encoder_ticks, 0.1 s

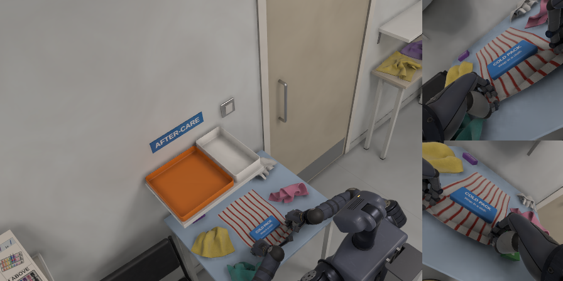R joints 46 23 -67 131 18 -106 78, 416 -20 35, 3 10 -99, 100 0 3, 0, tips 15 53 119, 19 58 126, 3 55 125, -13 50 121, -27 52 109. L joints 40 56 -62 139 24 -82 73, 421 163 14, 6 -8 -100, -100 4 -6, 11, tips 16 -36 123, 21 -59 124, 4 -64 125, -12 -60 122, -28 -62 110. Torso joints 589. Base. Camera -274 777 1763, 60 -37 -71, -63 -77 -13
2568,2312,1285,3535,2250,837,2937,0,15,53,119,19,58,126,3,55,125,-13,50,121,-27,52,109,2503,2683,1341,3628,2321,1113,2877,11,16,-36,123,21,-59,124,4,-64,125,-12,-60,122,-28,-62,110,589,0,0,2048

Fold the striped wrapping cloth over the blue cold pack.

2568,2312,1285,3536,2250,837,2937,0,20,72,108,20,36,117,4,46,121,-13,50,122,-27,52,109,2502,2680,1340,3623,2316,1116,2875,0,19,-61,112,20,-46,120,4,-57,122,-12,-59,122,-28,-61,110,589,0,0,2048
